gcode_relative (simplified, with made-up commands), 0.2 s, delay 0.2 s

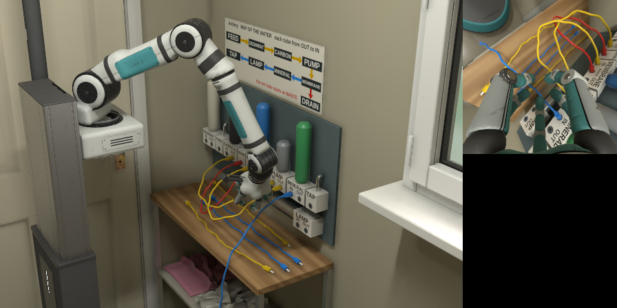R 460 -254 1023, 20 56 -80, 97 -1 24, 38, tips 0 -27 146, 26 -9 147, 16 22 147, -16 22 147, -26 -8 146. Base. Camera -578 -1834 1956, 48 79 -38, 85 -52 -1

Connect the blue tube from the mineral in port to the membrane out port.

G91 G1 X4.3 Y-0.2 Z-7.9 A-4.8 B1.7 C12.8 S38.3
